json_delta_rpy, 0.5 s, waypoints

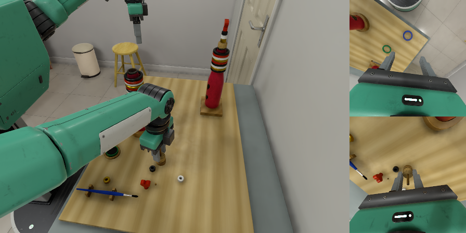R 588 -121 57, 1 0 -100, 35 94 0, 28. L 456 282 260, -1 0 -100, -31 95 0, 70. Base. Camera 659 -464 542, -5 73 -69, 100 8 1

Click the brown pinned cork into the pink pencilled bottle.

{"right": {"rotation": {"roll": 0.1, "pitch": 0.0, "yaw": 0.0}, "grip": 0.13}, "left": {"position": {"x": 0.9, "y": 0.0, "z": 0.8}, "rotation": {"roll": 0.0, "pitch": -0.1, "yaw": 0.0}}, "base": {"forward": -0.4, "left": 0.0, "turn_left": 0.0}}
